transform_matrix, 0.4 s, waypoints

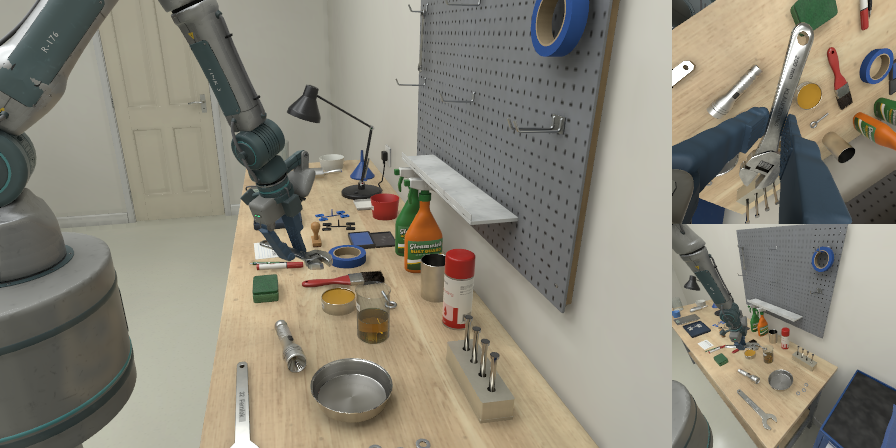R 481 -215 215, 30 -4 -95, 95 -5 30, 20. Camera -217 -880 644, 73 58 -37, 61 -79 -3
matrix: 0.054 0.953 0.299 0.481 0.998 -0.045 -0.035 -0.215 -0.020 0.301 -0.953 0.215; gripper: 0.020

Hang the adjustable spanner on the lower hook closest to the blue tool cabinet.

matrix: 0.484 0.806 0.341 0.465 0.874 -0.465 -0.141 -0.296 0.045 0.366 -0.930 0.281; gripper: 0.000
